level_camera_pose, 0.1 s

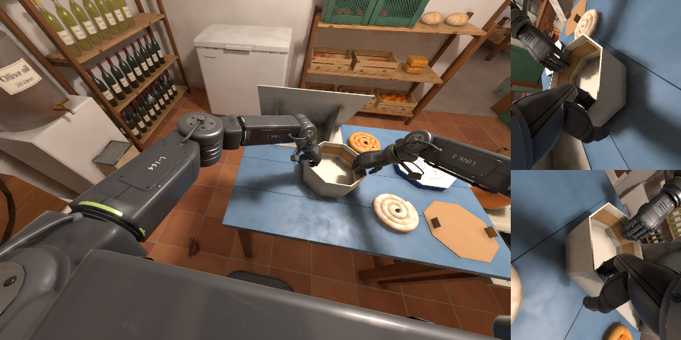R 415 530 375, 28 94 18, -94 23 24, 29, tips 12 19 104, 18 60 105, 3 60 105, -10 60 102, -23 62 92. L 196 530 418, -17 95 27, -97 -22 14, 29, tips 13 -19 105, 18 -60 105, 4 -60 105, -10 -60 102, -23 -62 92. Base. Camera 599, 0 81 59, 100 0 0
R604632344528594518406523524029t500500500i500500500m500500500r500500500l500500500 L549633355483595527403478514029t500500500i500500500m500500500r500500500l500500500 B500500500

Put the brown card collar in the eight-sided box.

R606638344529594518406524525014i499484496m501486496r500496499 L547638355481594528403477513014i499515496m501515495r500504499
